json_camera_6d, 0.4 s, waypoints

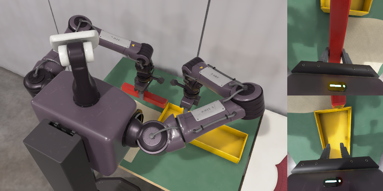R 203 70 1271, -1 64 77, 47 -67 57, 32. L 0 -4 1388, -1 64 77, -47 67 -57, 40. Base. Camera 1162, 0 -64 -77
{"right": {"position": [0.203, 0.070, 1.271], "rotation": [-0.880, -0.372, 0.294, 0.474, -0.674, 0.567], "gripper": 0.032}, "left": {"position": [0.000, -0.004, 1.388], "rotation": [0.881, 0.368, -0.296, -0.472, 0.672, -0.570], "gripper": 0.040}, "base": [0.000, 0.000, 0.000]}

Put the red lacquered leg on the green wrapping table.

{"right": {"position": [0.196, 0.071, 1.264], "rotation": [-0.881, -0.370, 0.296, 0.473, -0.679, 0.561], "gripper": 0.032}, "left": {"position": [-0.006, -0.004, 1.381], "rotation": [0.882, 0.365, -0.299, -0.472, 0.678, -0.564], "gripper": 0.001}, "base": [-0.088, 0.040, 0.000]}
